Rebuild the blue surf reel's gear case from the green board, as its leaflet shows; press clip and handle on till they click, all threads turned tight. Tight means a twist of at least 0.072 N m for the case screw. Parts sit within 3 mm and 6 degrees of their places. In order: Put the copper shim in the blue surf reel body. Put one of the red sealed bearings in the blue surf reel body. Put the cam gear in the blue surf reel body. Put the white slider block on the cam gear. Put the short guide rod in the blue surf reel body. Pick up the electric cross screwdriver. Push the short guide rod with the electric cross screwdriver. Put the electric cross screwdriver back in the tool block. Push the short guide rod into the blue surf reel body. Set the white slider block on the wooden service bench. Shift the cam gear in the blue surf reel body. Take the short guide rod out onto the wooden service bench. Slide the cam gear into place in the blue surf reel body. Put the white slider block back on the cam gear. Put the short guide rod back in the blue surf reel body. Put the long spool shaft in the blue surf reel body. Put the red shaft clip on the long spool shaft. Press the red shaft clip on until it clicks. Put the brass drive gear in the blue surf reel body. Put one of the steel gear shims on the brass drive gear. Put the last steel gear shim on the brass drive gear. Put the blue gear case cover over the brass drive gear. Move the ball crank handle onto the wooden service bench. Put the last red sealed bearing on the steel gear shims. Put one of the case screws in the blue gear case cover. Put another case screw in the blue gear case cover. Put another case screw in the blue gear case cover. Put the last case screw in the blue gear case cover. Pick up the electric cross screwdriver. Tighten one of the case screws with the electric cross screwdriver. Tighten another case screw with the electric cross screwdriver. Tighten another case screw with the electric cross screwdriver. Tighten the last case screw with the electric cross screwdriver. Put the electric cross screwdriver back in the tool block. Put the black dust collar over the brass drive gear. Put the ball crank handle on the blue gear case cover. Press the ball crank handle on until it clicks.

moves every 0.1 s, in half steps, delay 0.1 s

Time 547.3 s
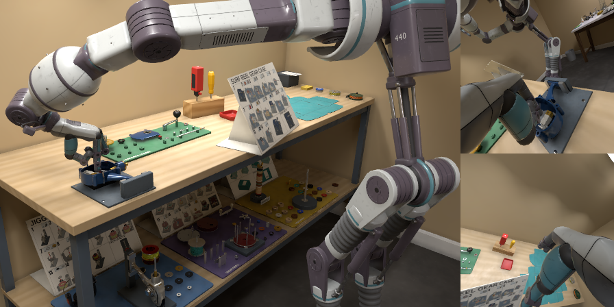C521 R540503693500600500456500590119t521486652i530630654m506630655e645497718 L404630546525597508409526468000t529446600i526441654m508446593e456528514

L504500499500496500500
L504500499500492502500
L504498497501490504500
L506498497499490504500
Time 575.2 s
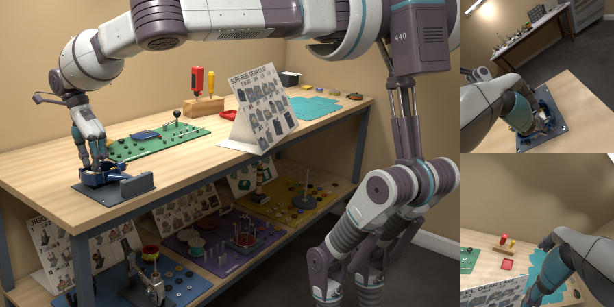C521 R540503693500600500456500590119t521486652i530630654m506630655e645497718 L402626542498600502421497561009t521463654i523421654m509445593e461520500

L500506500
hold
hold
hold
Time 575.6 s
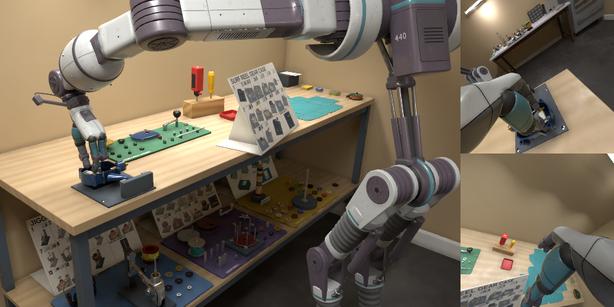C521 R540503693500600500456500590119t521486652i530630654m506630655e645497718 L402627542498600502421497561009t521462654i523421654m509445593e461520501

hold
hold
L500502500
L500504500
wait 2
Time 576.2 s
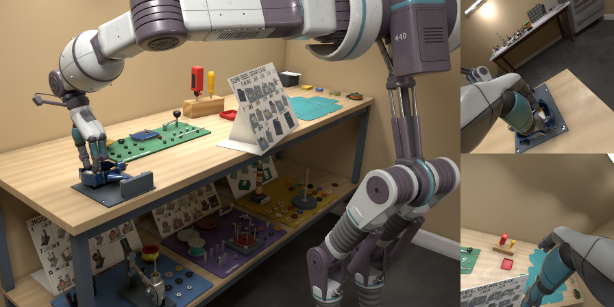C521 R540503693500600500456500590119t521486652i530630654m506630655e645497718 L402628542498600502421497561009t521462654i523421654m509445593e461520501

hold
Lt501501499
hold
Lt501501500
hold
Lt500500501
hold
L500502500
L500504500
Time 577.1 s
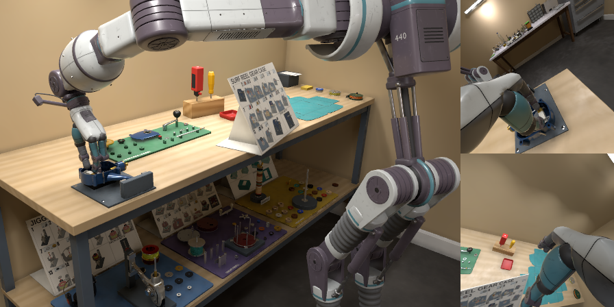C521 R540503693500600500456500590119t521486652i530630654m506630655e645497718 L402628542498600502421497561009t522462653i523421654m509445593e461520501

hold
hold
Lt499502500
hold
hold
L500502500
Lt500502500
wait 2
L498502500t500502500
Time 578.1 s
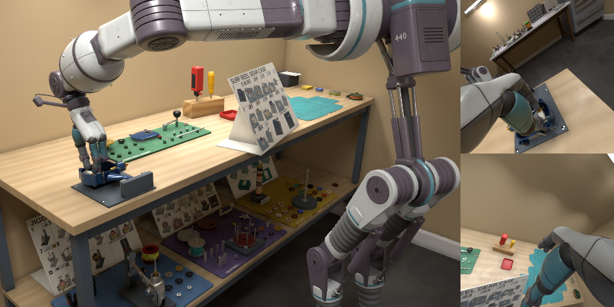C521 R540503693500600500456500590119t521486652i530630654m506630655e645497718 L403628541498600502421497561008t521462653i523421654m509445593e461520501

hold
L500502500t500503501
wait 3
L498504500t501503501
hold
hold
Lt501504501
hold
hold
Lt501505501
hold
hold
Lt500498500i500502500
Lt500496500i500503500
Lt500495500i500504500
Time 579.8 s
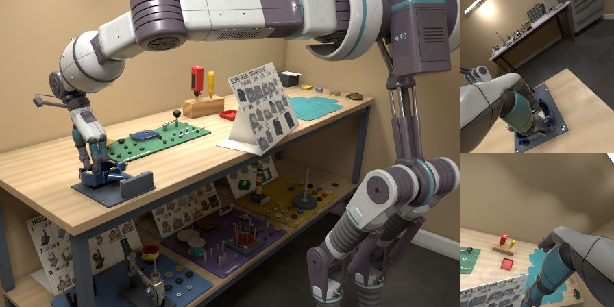C521 R540503693500600500456500590119t521486652i530630654m506630655e645497718 L402628541497600502421497561007t521461653i523422655m509445593e461520501

Lt500495500i500499500
Lt500495500
Lt500494500
Lt501496498i501505499m500501499
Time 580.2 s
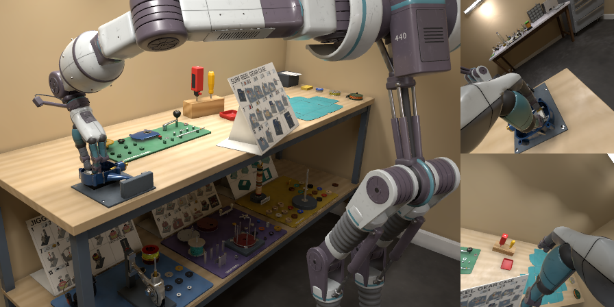C521 R540503693500600500456500590119t521486652i530630654m506630655e645497718 L402628542497600502421497561005t521458654i523421655m509445593e461521501

Lt501494498i501508499m500501497
Lm500501496
Lt501494498i501508498m500501496
Lt501495498i501506498m500500496
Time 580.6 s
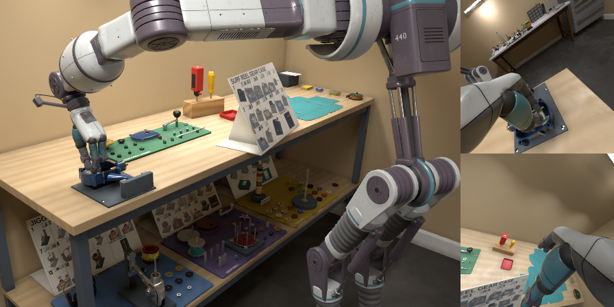C521 R540503693500600500456500590119t521486652i530630654m506630655e645497718 L402628541498600502421497561000t522454653i524425655m509446590e461521501

Lt501495498i501506498m500500496
Lt500496499i501506499m500500496
Lm500500496
Lt500498500m500500496
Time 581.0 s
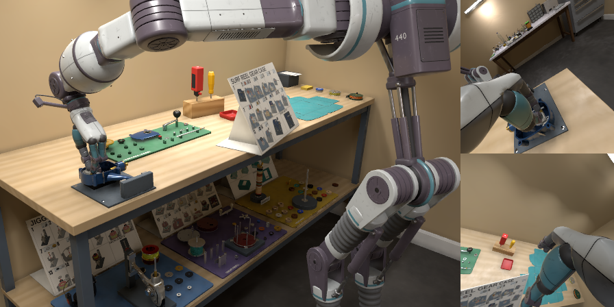C521 R540503693500600500456500590119t521486652i530630654m506630655e645497718 L403629541498600502421497561000t522449651i524428654m509446585e461521501

Li501505498m500500496
L498498502
L498494502m500499497
hold
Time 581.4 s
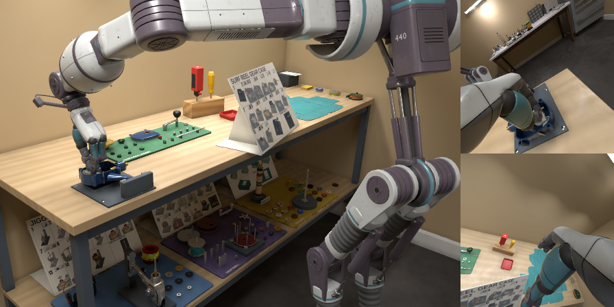C521 R540503693500600500456500590119t521486652i530630654m506630655e645497718 L403628541498600502421497561000t522447651i524428654m509446581e461521501

Lm500498498
hold
L500500500
hold
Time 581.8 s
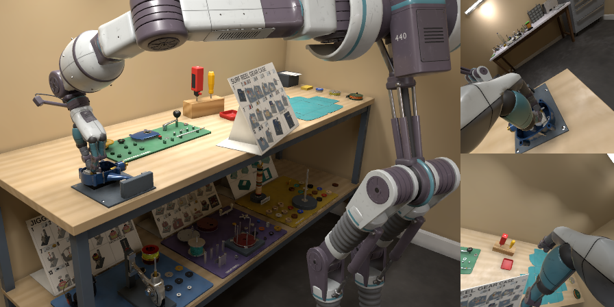C521 R540503693500600500456500590119t521486652i530630654m506630655e645497718 L403628541498600502421497561000t522447651i524428654m509444578e461520501

hold
L498500500
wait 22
L496496501
L496492501
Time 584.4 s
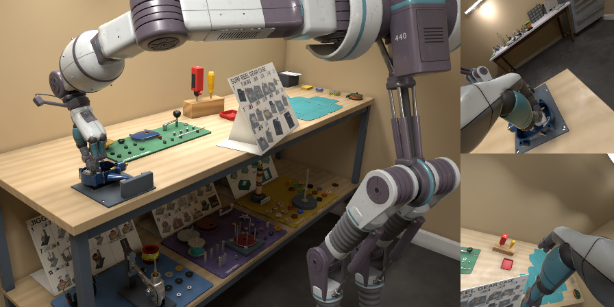C521 R540503693500600500456500590119t521486652i530630654m506630655e645497718 L403628541498600502421497561000t522447651i525428654m509444578e461520501

L496490503497500496500t500504501i500502500m500500502
L496488503495500493500t499510502i499497501m500502508
L496490503t499514502i499493501m500503510
L498492500t499512502m499501511
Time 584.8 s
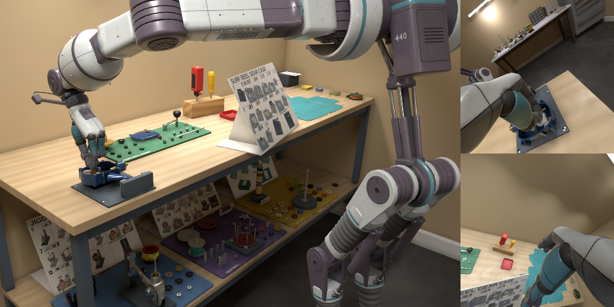C521 R540503693500600500456500590119t521486652i530630654m506630655e645497718 L402626542500600500421500561000t522451652i524429654m509445581e460521502

Lt500507501
hold
Lm500500502
hold
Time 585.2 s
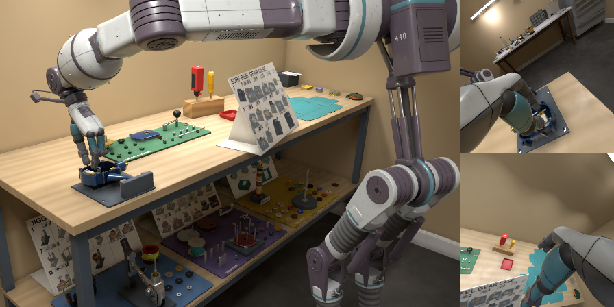C521 R540503693500600500456500590119t521486652i530630654m506630655e645497718 L402624541501600500421501561008t521462653i524422655m508446592e460521502

Lm500500501
hold
hold
L500498500
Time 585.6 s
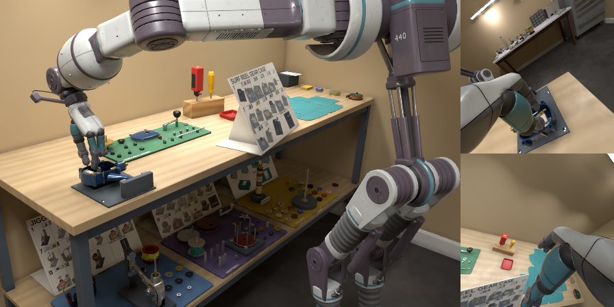C521 R540503693500600500456500590119t521486652i530630654m506630655e645497718 L402625542501600499421501561008t521462653i524422655m508446593e460521502

hold
hold
L500506500500490500500t500498500i500502500
L502512500498482500500t500496499
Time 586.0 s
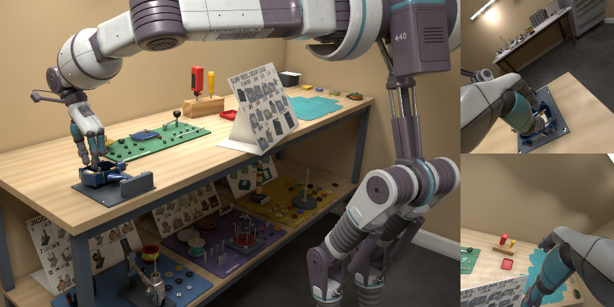C521 R540503693500600500456500590119t521486652i530630654m506630655e645497718 L402624542501600500421501561008t521462653i524422655m508446593e460521502

L502514500t500498500i499500500
L500512500500496500500i499500500
L500508500t500497499i500503499m500500499
L500504500t499500500i500501500m500500501
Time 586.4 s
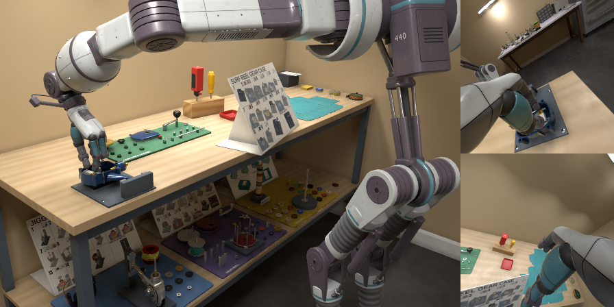C521 R540503693500600500456500590119t521486652i530630654m506630655e645497718 L402627542501600499416501554006t521460653i523423655m508446593e460521504

L500502500t500498500i500501500m501500500
Lt500496499i500503499m500500498
Lt501491498i501508498m500501496
Lt500502500i500500501m500500501
hold
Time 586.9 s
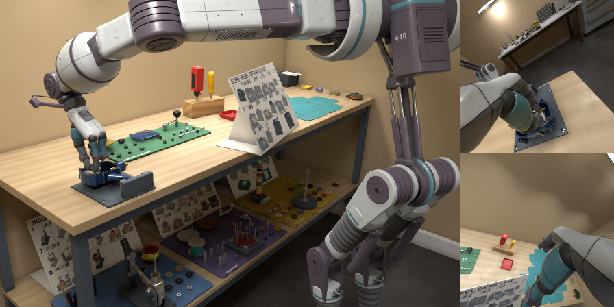C521 R540503693500600500456500590119t521486652i530630654m506630655e645497718 L402628542501600499416501554000t522455652i524427654m509446591e460521504

hold
L500502500t500503501i500498500
L500504500
hold
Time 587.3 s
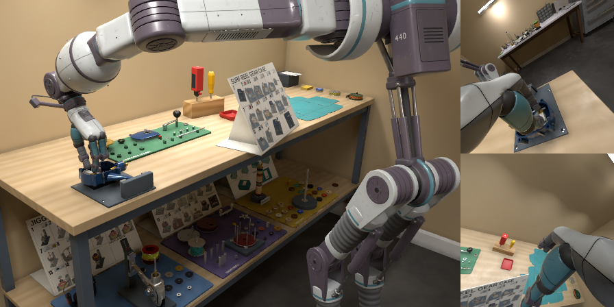C521 R540503693500600500456500590119t521486652i530630654m506630655e645497718 L402628542501600499416501554004t521460653i524424655m509446593e459522504

hold
hold
hold
hold
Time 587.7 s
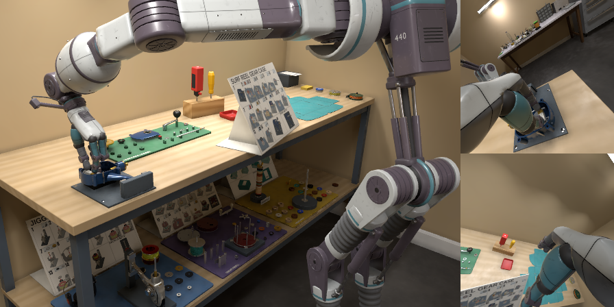C521 R540503693500600500456500590119t521486652i530630654m506630655e645497718 L402628542501600499416501554005t521460653i524424655m509446593e459522504

L500502500
hold
L500502500
hold
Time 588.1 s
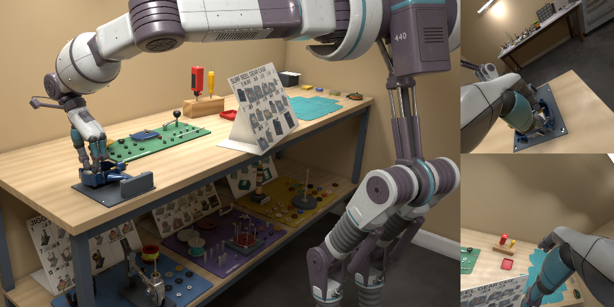C521 R540503693500600500456500590119t521486652i530630654m506630655e645497718 L402628542501600499416501554004t521460653i524424655m509446593e459522504

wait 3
L500502500
L500504500
hold
Lt500501500
hold
hold
Lt500502500
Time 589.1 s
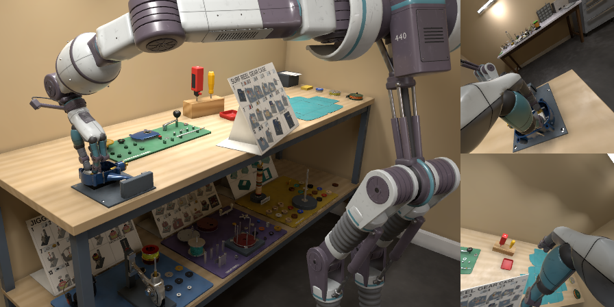C521 R540503693500600500456500590119t521486652i530630654m506630655e645497718 L402629542501600499416501554004t521459653i524424655m509446593e459522504

hold
hold
L500502500
Lt500502501
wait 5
Lt500497500i500503500
Lt500495500i500505500
hold
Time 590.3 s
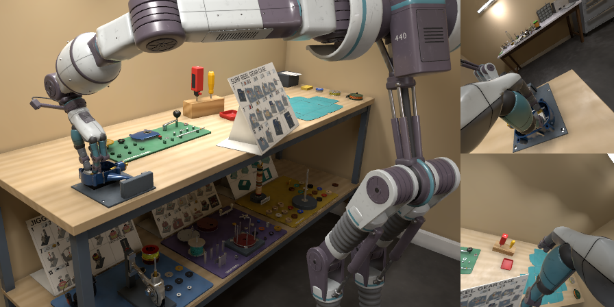C521 R540503693500600500456500590119t521486652i530630654m506630655e645497718 L402629542501600499416501554003t521459653i524425655m509446593e459522504

Lt500495500i501505500
Lt500498499i500502499
Lt501495498i501506498m500500498
Lt501491497i502509497m500501496
Lt501490497i502510497
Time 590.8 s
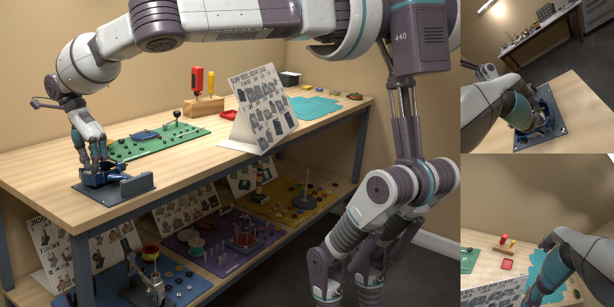C521 R540503693500600500456500590119t521486652i530630654m506630655e645497718 L402629542501600499416501554000t521457653i524427655m509446592e459522504

Lm500500496
Lm500500496
Lm500500496
Lm500500496
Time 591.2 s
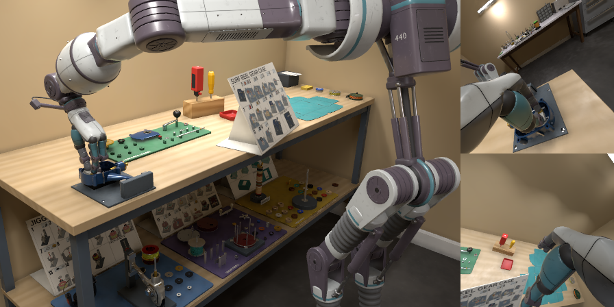C521 R540503693500600500456500590119t521486652i530630654m506630655e645497718 L402629542501600499416501554000t521457653i525427655m509446587e459522504

hold
Lm500500496
hold
Lm500500496
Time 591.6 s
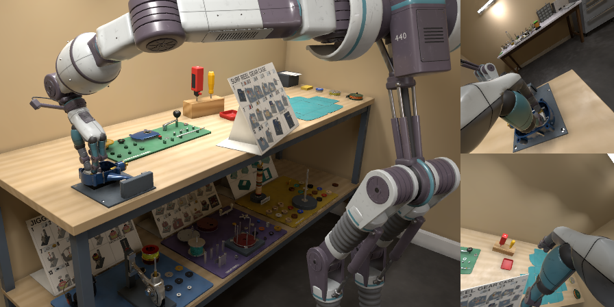C521 R540503693500600500456500590119t521486652i530630654m506630655e645497718 L402629542501600499416501554000t521457653i525427655m509446583e459522504

hold
hold
L500498500m500498499
L500494500
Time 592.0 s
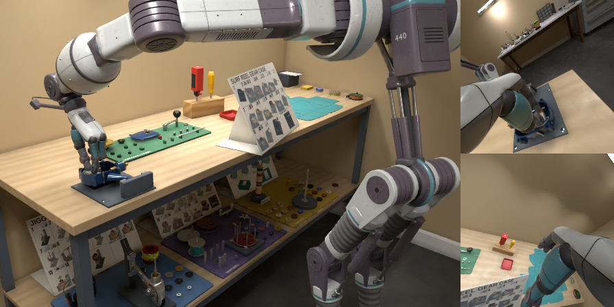C521 R540503693500600500456500590119t521486652i530630654m506630655e645497718 L403629542501600499416501554000t521457653i525427655m509446579e459522504

L500490500t501492497i501508497m500498499
L500486500t500495498i500506498
L500482500t500496499i500505499m500501502
L500480500m500501503
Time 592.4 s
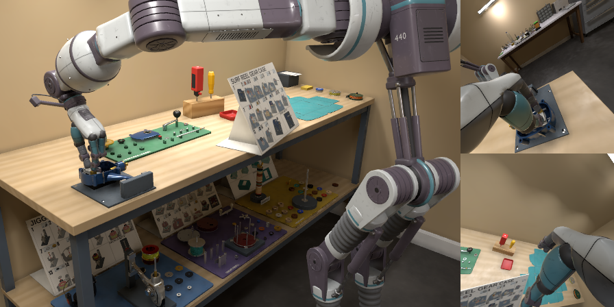C521 R540503693500600500456500590119t521486652i530630654m506630655e645497718 L403626542501600499416501554001t521457653i524428655m509444579e460521503

L500476500m500501504
L500474500
L500474500
L500480500
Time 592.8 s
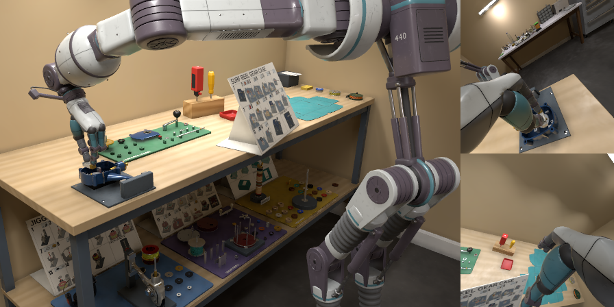C521 R540503693500600500456500590119t521486652i530630654m506630655e645497718 L402621542501600499416501555000t521457653i524428655m509445583e461520501

L500490500
hold
hold
L496500503
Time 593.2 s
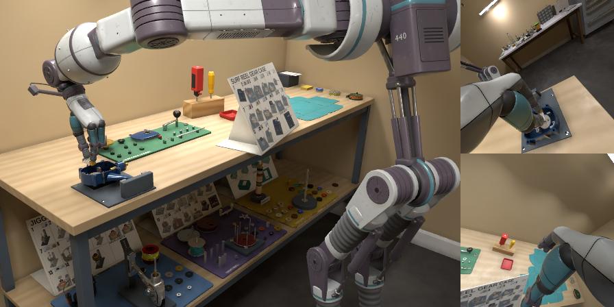C521 R540503693500600500456500590119t521486652i530630654m506630655e645497718 L402619542501600499416501554000t521457653i524428655m509445583e461520500

L493500505
L486500511
L479498516
L472498522500502500500
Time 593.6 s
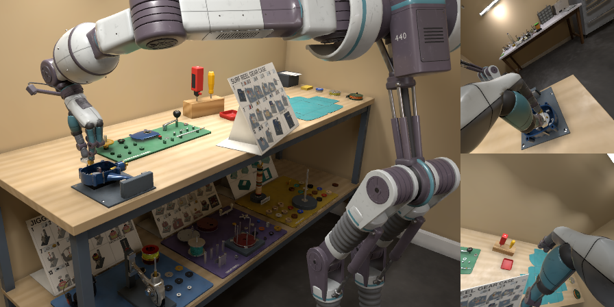C521 R540503693500600500456500590119t521486652i530630654m506630655e645497718 L400619543501600499416501554000t521457653i524428655m509445583e460520502

L468500524
L466502527500504502500
L465504529t501495499m500500501
L465506529
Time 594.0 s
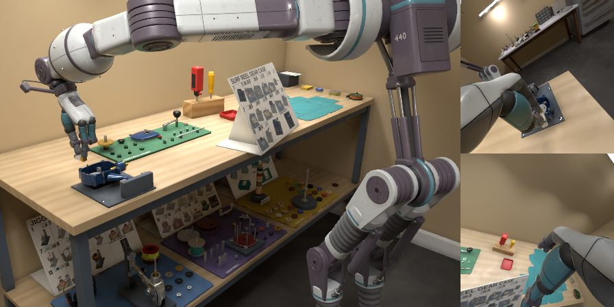C521 R540503693500600500456500590119t521486652i530630654m506630655e645497718 L393619549501600499417501556000t521457653i524428655m509445583e457523510

L466508527500502500500
L470514524500504500500t500494498i501506498m500500499
L474518521500504502500t500495498i501505498
L477524519500504502500t500494498i501506498
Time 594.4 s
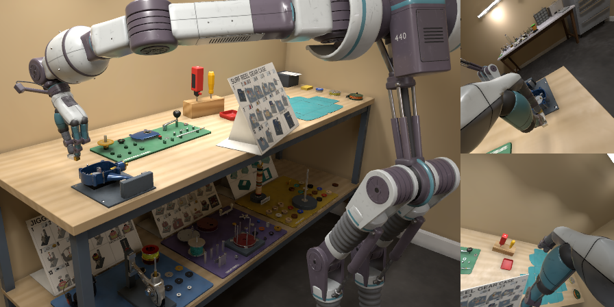C521 R540503693500600500456500590119t521486652i530630654m506630655e645497718 L386621554501600500418501558000t522457653i524428655m509445583e454526520

L480528514500504502500t500495499i501505499m500500499
L484534511e493512536
L487536509500502502500i500504499e494510532
L493536507500504502500i500505498m500500501
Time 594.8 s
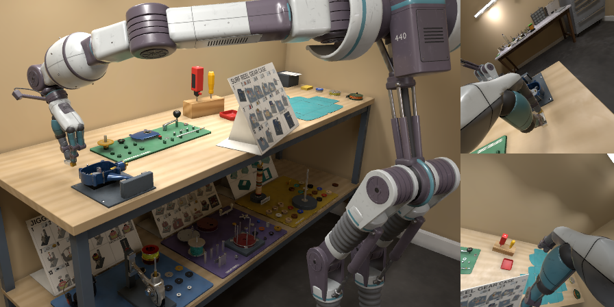C521 R540503693500600500456500590119t521486652i530630654m506630655e645497718 L382628557501600500419501559000t522457653i524428656m509445582e452530529

L496538503i500504498
L496534501
L498528500
L500520502500502502500
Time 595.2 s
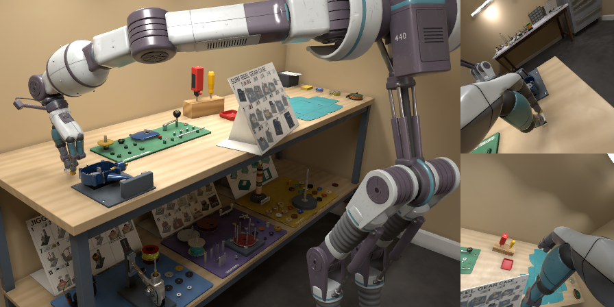C521 R540503693500600500456500590119t521486652i530630654m506630655e645497718 L381636558500600500421500561000t521457654i524428655m509445583e451533534

L500512500
hold
hold
hold
L500502500
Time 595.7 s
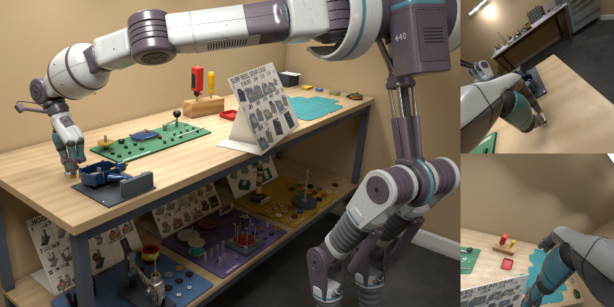C521 R540503693500600500456500590119t521486652i530630654m506630655e645497718 L381638558500600500421500561000t521457654i524428655m509445583e451534535

L500504500
hold
hold
hold
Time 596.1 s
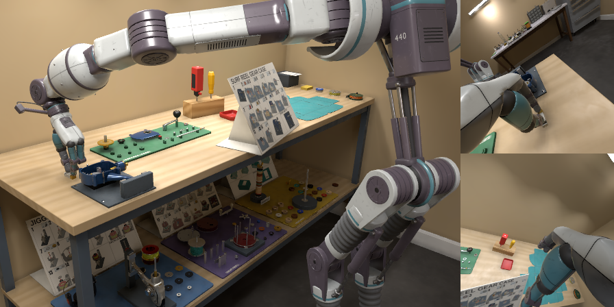C521 R540503693500600500456500590119t521486652i530630654m506630655e645497718 L381638558500600500421500561000t521457654i524428655m509445583e451535535

L500502500
L500504500
hold
hold
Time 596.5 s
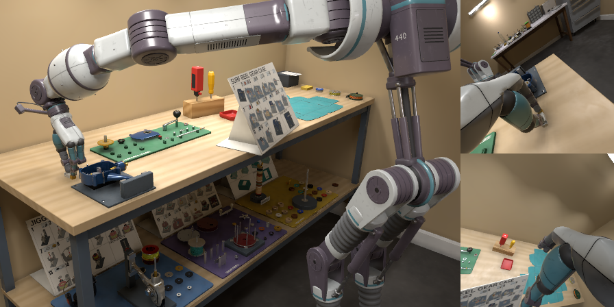C521 R540503693500600500456500590119t521486652i530630654m506630655e645497718 L381638558500600500421500561000t521457654i524428655m509445583e451535535

Lm500500501
Lt500494498i501505498
Lt500493498i501506498m500500499
Lt500492498i501507498m500500497
Lt501494498i501506498
Lt500496499i500504499m500500501
Lt500499500i500500499m500500503
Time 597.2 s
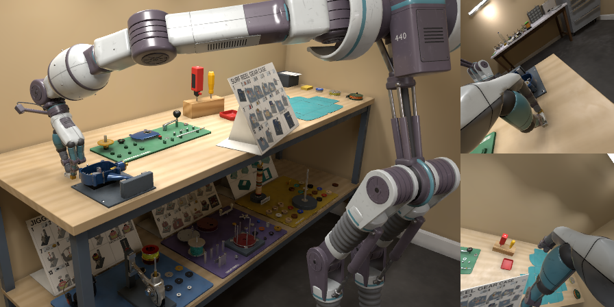C521 R540503693500600500456500590119t521486652i530630654m506630655e645497718 L381639558499600500421500561001t521457653i524428655m509445581e451535535

Lt500501500i500497500m499501509
Lt500502500m499500506
Lm500499505
Lm500500503
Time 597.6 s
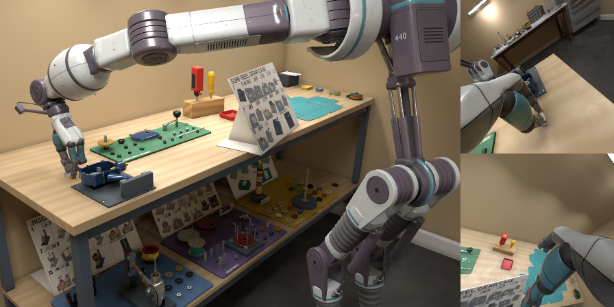C521 R540503693500600500456500590119t521486652i530630654m506630655e645497718 L381639558499600500421500561002t521458653i524425654m508446589e451535535

Lt500502500i499499501m500500503
Lt500503500i499498501
L500498500m500500502
L500492500
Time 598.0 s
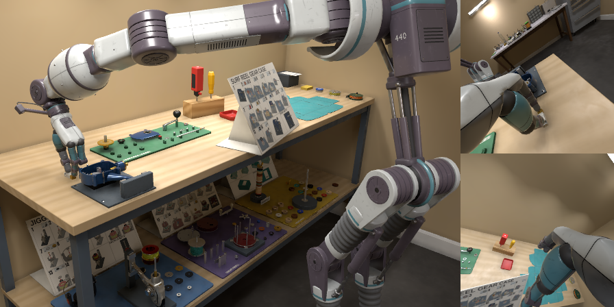C521 R540503693500600500456500590119t521486652i530630654m506630655e645497718 L381639558499600500421500561005t521460653i524424655m508445592e451535535

L500484500t501500500
L500478500t500499500i500500499
L500472500i500501499
L500470500
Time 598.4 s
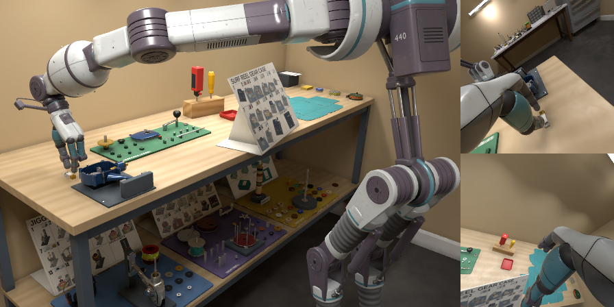C521 R540503693500600500456500590119t521486652i530630654m506630655e645497718 L381635558499600500421499561006t522461653i524424655m508446593e451533533

L500480500
hold
L500500500
hold
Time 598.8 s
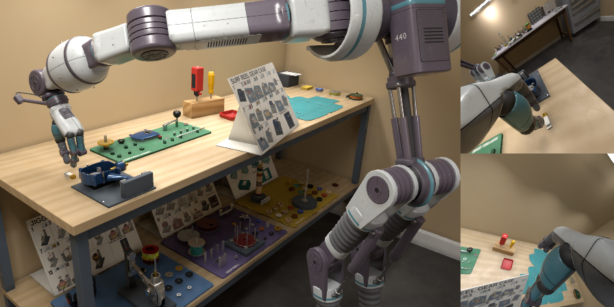C521 R540503693500600500456500590119t521486652i530630654m506630655e645497718 L381631558499600500421499561005t521460653i524424655m508446593e451532531

hold
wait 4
L502500498
hold
L500500500
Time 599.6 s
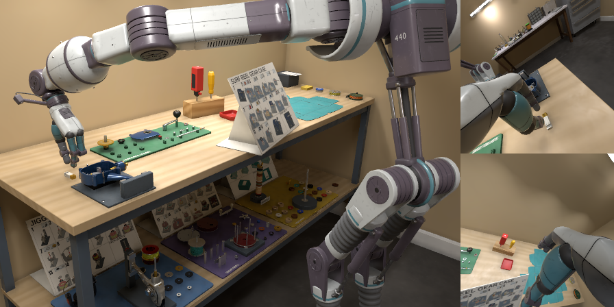C521 R540503693500600500456500590119t521486652i530630654m506630655e645497718 L381631558499600500421500561005t521460653i524424655m508446593e451532531

hold
L500500500t500501500i500499500
L500496500500498500500
L500492500
L502486498500494500500
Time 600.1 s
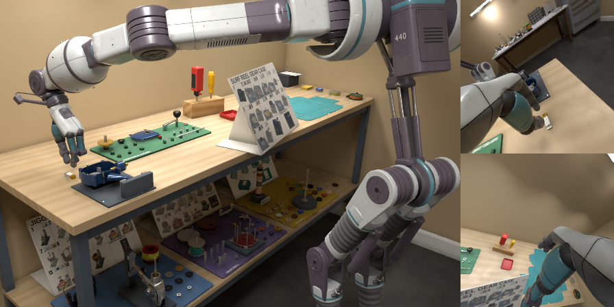C521 R540503693500600500456500590119t521486652i530630654m506630655e645497718 L381631558499600500421500561006t521461653i524424655m508446593e451531531

L504480497500492498500
L506476497500490498500
L509474496500486500500
L515474491500484500500
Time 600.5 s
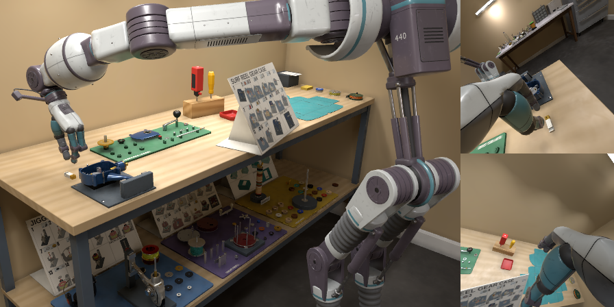C521 R540503693500600500456500590119t521486652i530630654m506630655e645497718 L382627558500600500417500556006t521461653i524424655m508446593e451530529

L520474488500482500500
L525480483500482500500
L531484480502480500500
L537490479502478498500
